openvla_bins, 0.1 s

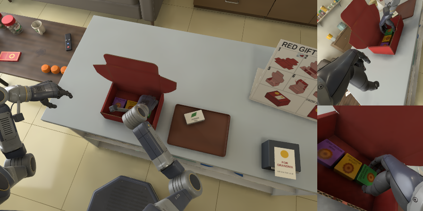R -62 20 998, 4 39 92, 26 -89 37, 54, tips 15 13 124, 21 82 125, 4 82 126, -12 82 121, -27 78 109. L -404 -18 896, 17 32 93, -85 53 -2, 41, tips 15 -8 124, 15 -85 125, 7 -44 74, -10 -40 66, -21 -39 59. Base. Camera 952, -4 -39 -92

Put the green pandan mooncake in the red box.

128 128 128 128 128 128 141 128 125 128 128 130 128 128 130 128 128 130 128 128 129 128 128 128 128 128 128 128 109 128 128 128 128 128 128 128 128 128 128 128 128 128 128 128 128 128 128
